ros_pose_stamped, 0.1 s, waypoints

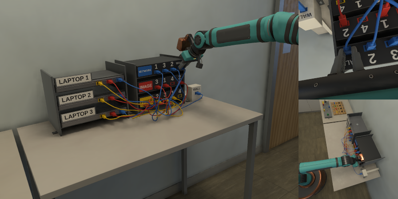R 854 97 226, 75 11 -65, -15 99 -1, 16. Camera -329 789 471, 88 -37 -30, -40 -92 -5
pose: {position: {x: 0.8538, y: 0.0971, z: 0.2261}, orientation: {x: -0.072, y: 0.907, z: 0.027, w: 0.415}}
gripper: {position: 0.0158}

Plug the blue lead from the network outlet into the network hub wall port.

pose: {position: {x: 0.8542, y: 0.0971, z: 0.2257}, orientation: {x: -0.071, y: 0.905, z: 0.027, w: 0.417}}
gripper: {position: 0.0278}
